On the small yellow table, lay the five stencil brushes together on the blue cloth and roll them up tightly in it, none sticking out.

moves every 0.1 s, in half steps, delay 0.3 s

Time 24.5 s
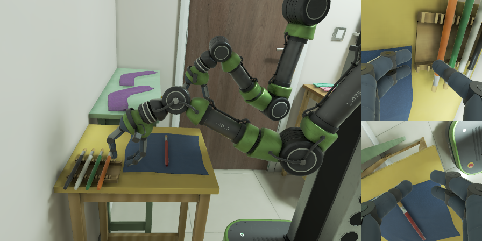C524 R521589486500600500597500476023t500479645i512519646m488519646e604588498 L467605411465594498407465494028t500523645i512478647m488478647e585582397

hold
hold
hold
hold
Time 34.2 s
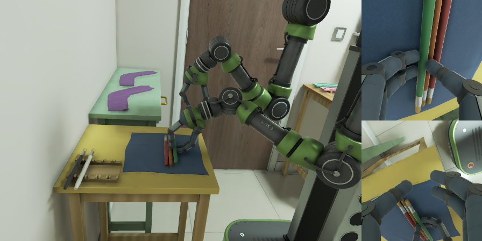C524 R521589486500600500597500476023t500479645i512519646m488519646e603588498 L506611442456590497410456495007t500513645i512489646m488489647e613588393

Lt500501500i500499500m500499500
L498492500t500502500i500498500m500498500
L496490500t500503500i500497500m500497500
L496486500t500504500i500496500m500496500
L496478500t500507500i500491500m500491500
L490472497
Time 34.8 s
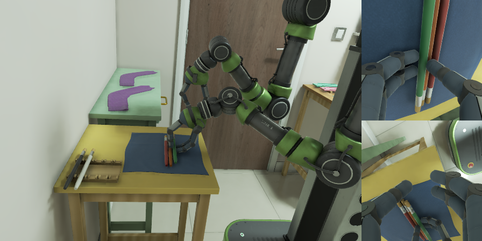C524 R521589486500600500597500476023t500479645i512519646m488519646e603588498 L506610442456590497410456495010t500515645i512488647m488488647e613588394

L461472486500500498500
L428478472
L406486454500500496500
L398492439500500496500
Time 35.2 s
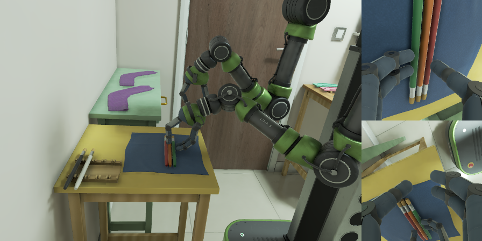C524 R521589486500600500597500476023t500479645i512519646m488519646e603588498 L505608442456590497410456495021t500520645i512482647m488482647e611588394

L399496429500500496500
L399496425500500496500
L399496423501500494500
L399496423
